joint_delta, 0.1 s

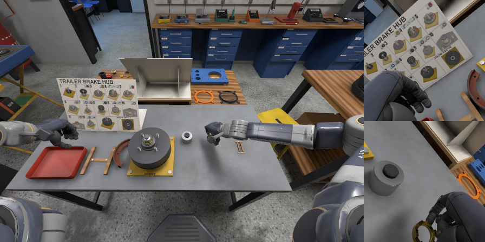R joints 45 83 -123 94 44 -30 56, 512 -154 53, 0 0 -100, 91 42 0, 20, tips 17 23 106, 17 70 107, 6 45 62, -10 43 56, -22 41 51. L joints 106 78 -81 116 77 -66 8, 382 411 237, 0 0 -100, -100 0 0, 22, tips 15 -28 124, 21 -65 126, 4 -66 125, -13 -66 122, -28 -68 109. Torso joints 671. Base. Head 0 50. Camera 110 0 678, 64 0 -77, 0 -100 0

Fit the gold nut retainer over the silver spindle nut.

R459487566561452355608485t499505499i501493498m500500500r500501500l500500500 L499501501499501499500500t501500500i500500500m500500500r500500500l500500500 T499 B500500500
